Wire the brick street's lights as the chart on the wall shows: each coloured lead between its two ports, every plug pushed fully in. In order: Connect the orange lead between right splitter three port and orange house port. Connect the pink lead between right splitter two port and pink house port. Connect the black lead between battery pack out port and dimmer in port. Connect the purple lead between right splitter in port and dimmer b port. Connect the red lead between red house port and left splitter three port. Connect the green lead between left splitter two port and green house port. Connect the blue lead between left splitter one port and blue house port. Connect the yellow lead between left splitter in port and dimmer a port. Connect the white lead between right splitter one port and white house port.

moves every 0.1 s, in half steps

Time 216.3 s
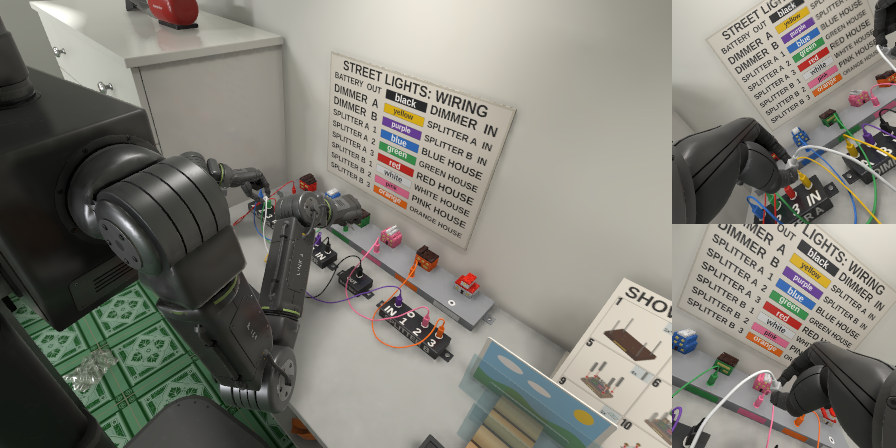C538 R510632423521590539575460552001t513530604i514550605m506538552r492535548l482534543e475632324 L455640456542590513434540436003t512472604i514452606m506462553r492465547l482466543e352625410

B500491478
L502498498t503490497r499499499l500499500 B499485462
B499480448
B498476438
B498473431
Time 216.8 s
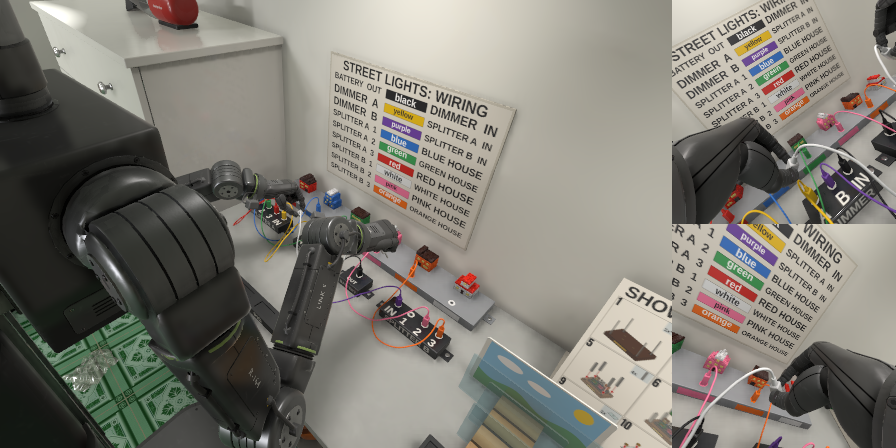C538 R531632397527590535583460538001t514530604i514550605m506538552r492536547l482535543e479632309 L483641440544590506424540449003t513472604i514452606m506462553r491464547l482465543e371625412

B498472428
B498472429
B498474434
B498478443
B498483455
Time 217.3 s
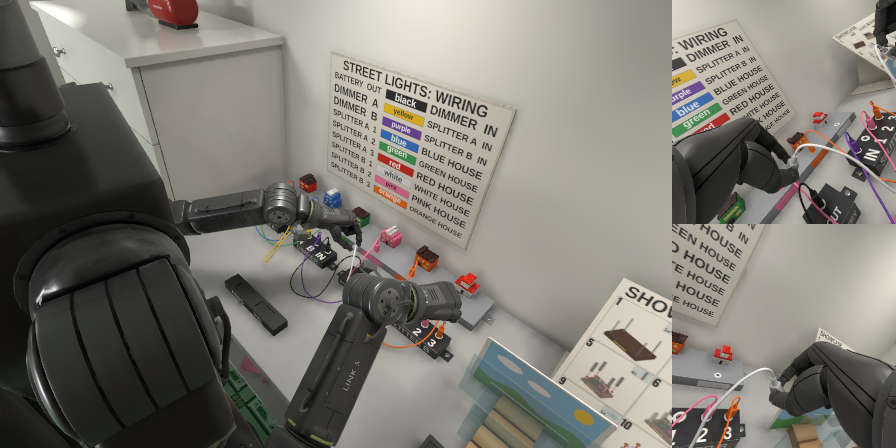C538 R553632356535590528590460517001t514530604i514550605m506538552r492536547l482535543e480632282 L516640409544590495414540468003t514472604i514452606m506462553r491464547l482465543e401625409

Lt500490497 B499488469
B500494485
hold
R498498504t500509497
hold
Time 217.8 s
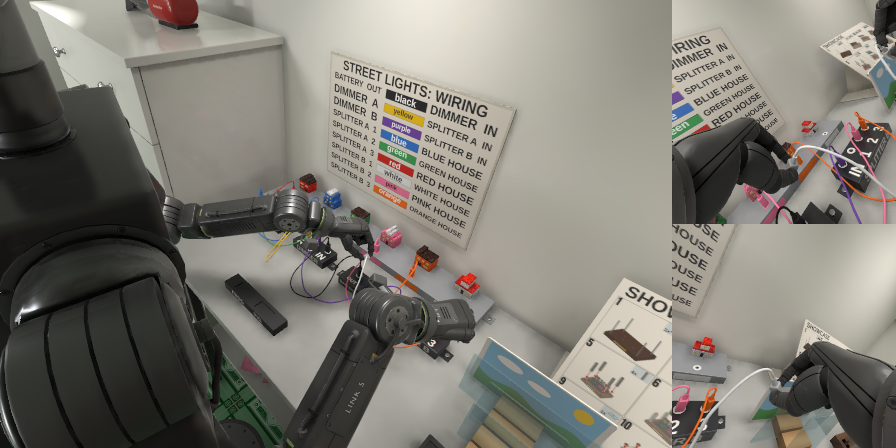C538 R555632350536590526591460513001t514530604i514550605m506538552r492536547l482535543e480632276 L521640404544590493413540472003t513472604i514452606m506462553r491464547l482465543e408625407

hold
hold
hold
hold
hold
